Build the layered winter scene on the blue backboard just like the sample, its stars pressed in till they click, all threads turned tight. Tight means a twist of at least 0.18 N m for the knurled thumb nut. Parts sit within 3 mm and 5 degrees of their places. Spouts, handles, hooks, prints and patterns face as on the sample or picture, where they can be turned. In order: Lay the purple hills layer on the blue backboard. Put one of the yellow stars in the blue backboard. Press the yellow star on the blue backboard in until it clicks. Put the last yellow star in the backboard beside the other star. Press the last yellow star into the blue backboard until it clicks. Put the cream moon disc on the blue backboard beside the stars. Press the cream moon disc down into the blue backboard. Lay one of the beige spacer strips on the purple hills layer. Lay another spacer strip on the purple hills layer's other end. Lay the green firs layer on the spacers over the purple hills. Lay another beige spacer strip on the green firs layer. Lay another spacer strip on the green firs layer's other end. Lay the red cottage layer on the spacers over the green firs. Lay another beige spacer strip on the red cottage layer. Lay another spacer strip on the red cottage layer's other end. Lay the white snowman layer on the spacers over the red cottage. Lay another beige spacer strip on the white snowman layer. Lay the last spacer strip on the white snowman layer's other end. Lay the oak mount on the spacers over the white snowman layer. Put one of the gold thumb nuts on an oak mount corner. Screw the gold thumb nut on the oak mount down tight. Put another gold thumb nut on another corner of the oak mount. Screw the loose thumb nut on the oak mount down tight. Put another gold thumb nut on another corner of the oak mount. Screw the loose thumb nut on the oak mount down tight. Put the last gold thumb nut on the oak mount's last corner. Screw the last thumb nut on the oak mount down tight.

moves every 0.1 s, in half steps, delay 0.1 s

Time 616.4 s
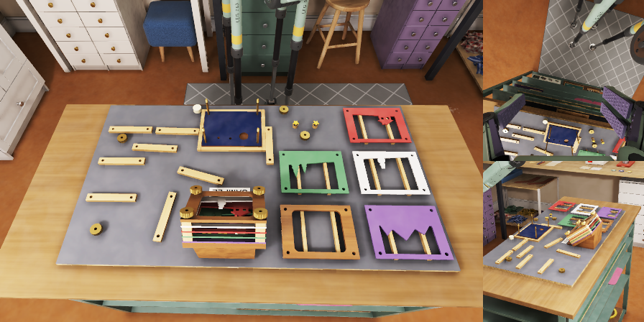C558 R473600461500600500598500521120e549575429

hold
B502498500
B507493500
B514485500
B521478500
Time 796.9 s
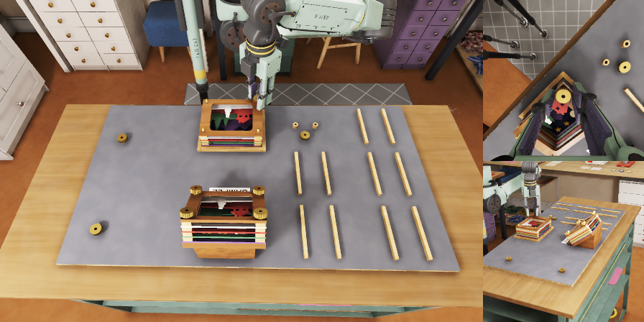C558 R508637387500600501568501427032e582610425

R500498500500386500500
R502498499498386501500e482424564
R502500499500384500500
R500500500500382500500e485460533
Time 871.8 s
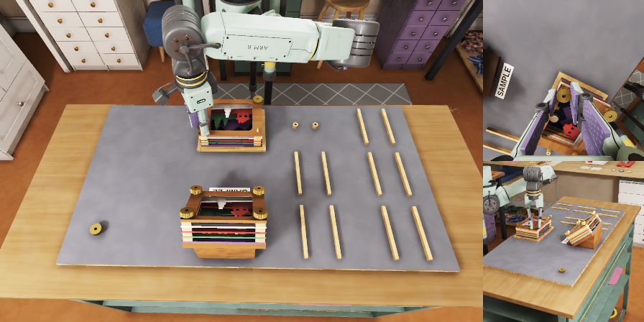C558 R472637363500600500468500595024e556598386

R501502502502610499500e500508496
R501502502502612499500e499502498
R501502502502614499500e499494503
R501502502502610499500e500500500
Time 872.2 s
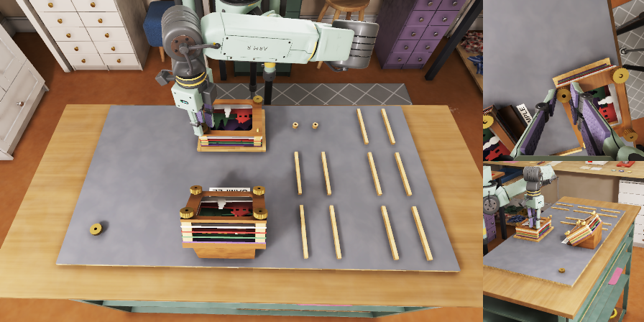C558 R472637363500600500547500588024e556599386

R501502502502610499500e500498500
R501502502502612499500e500506496
R501502502502612499500e499500498
R501502502502610499500e500492504
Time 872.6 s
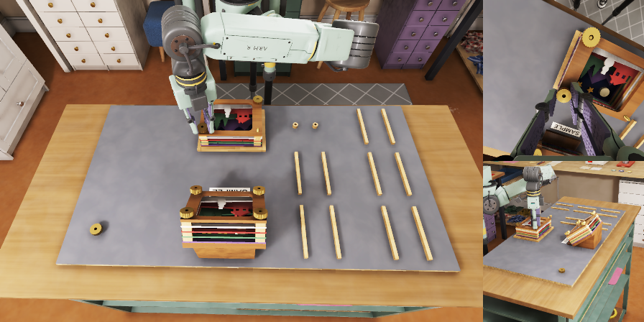C558 R472637363500600500596500528024e556599386

R501502502500614500500e498498501
R503502501500612500500e499504498
R503502501502612499500e497512492
R502502499500612500500e498510494
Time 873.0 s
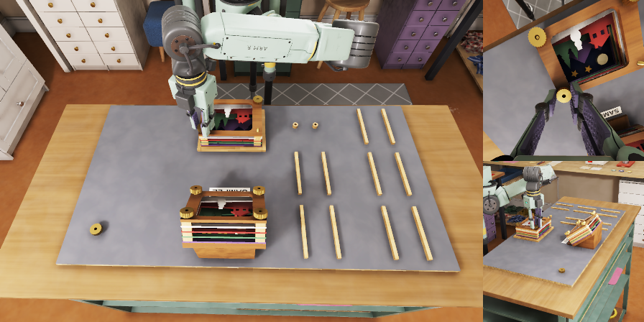C558 R472637363500600500586500449024e556599386

R502502499500604500510
R502502499500566500508e498520489
R500502500
hold
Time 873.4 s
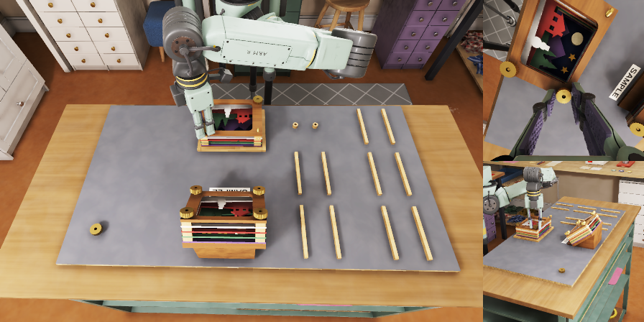C558 R472637363500600500541500409032e556603384

hold
hold
R500500500500454500500
R500500500500406500500
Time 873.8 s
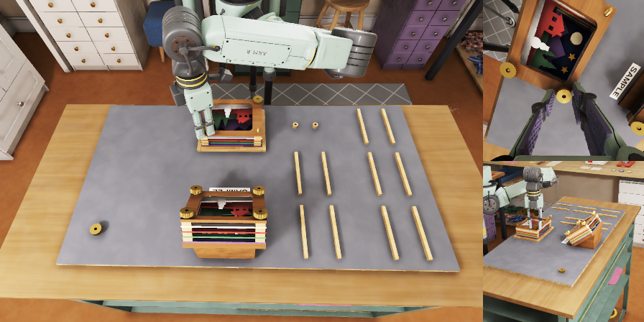C558 R472637363500600500544500410032e556602384

R500500500500386500500
R500500500500384500500e502440537
R500498500500386500500e501462523
R500498500500384500500e500490507
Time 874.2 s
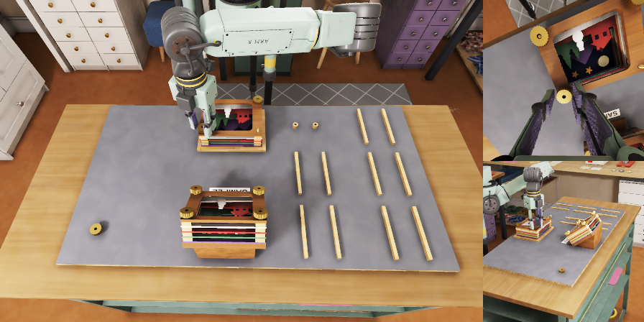C558 R472637363500600500596500471032e557592390

R499500498500384500500e501498502
R500500500500386500500e501500502
R500500500500384500500e502504499
R500500500500384500500e503502501
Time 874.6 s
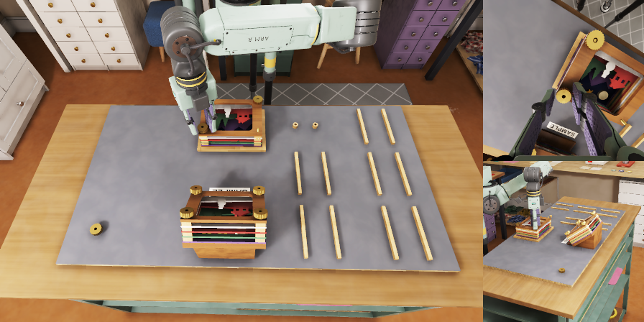C558 R472637363500600500585500553032e557590391

R500500500500386500500e501498502
R500500500500384500500e502502499
R500500500500384500500e502502499
R500500500500384500500e500496504
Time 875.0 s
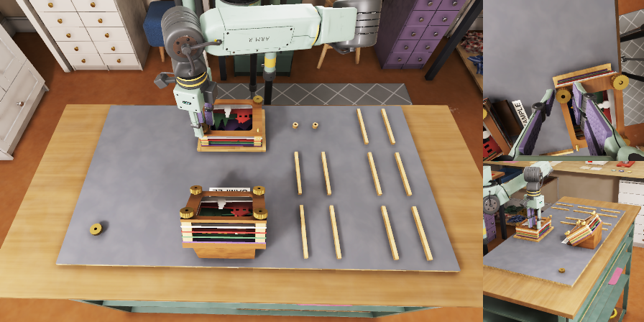C558 R472637363500600500516500599032e557590391

R500500500500386500500e501500502
R500500500500386500500e501504497
R500500500500382500500e501498502
R500500500500386500500e499496503
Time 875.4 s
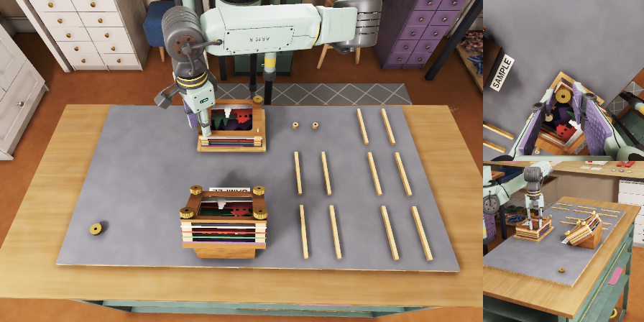C558 R472637363500600500437500578032e557590392

R500498500500384500500e499502498
R500500500500384500500e500500500
R500500500500384500500e499496503
R500500500500386500500e500500500
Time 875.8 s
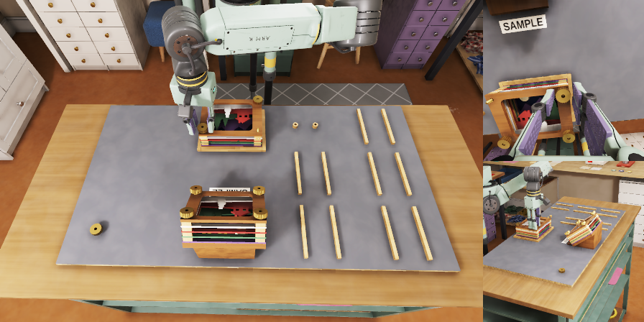C558 R472637363500600500400500505032e557590392

R500500500500384500500e499502498
R500500500500384500500e498496501
R500500500500382500500e498498501
R500500500500392500483e498486508
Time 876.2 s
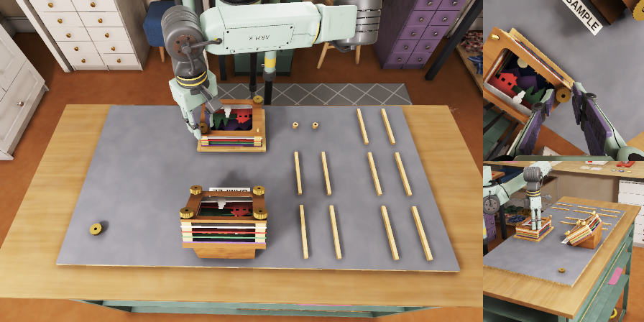C558 R472637363500600499430500429032e557589392

R500500500500430500500
R500498500500476500500
R500500500500496500500
hold
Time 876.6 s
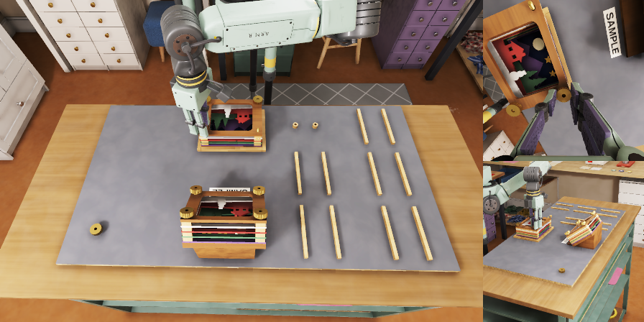C558 R472637363500600499465500406024e557587394

hold
hold
hold
R500500500500548500500
R500500500500594500500
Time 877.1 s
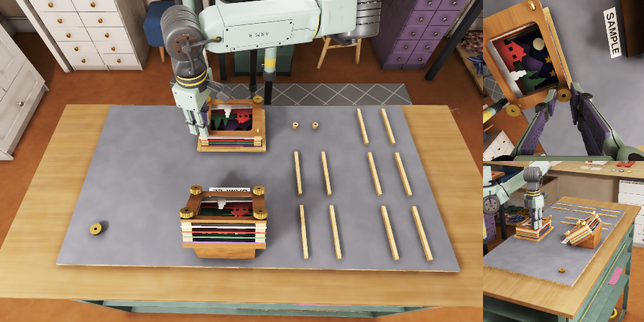C558 R472637363500600500462500408024e556587394

R499500498500614500500e500566460
R499500498500616500500e499558465
R499500498500614500500e498530482
R500500500500614500500e500502500
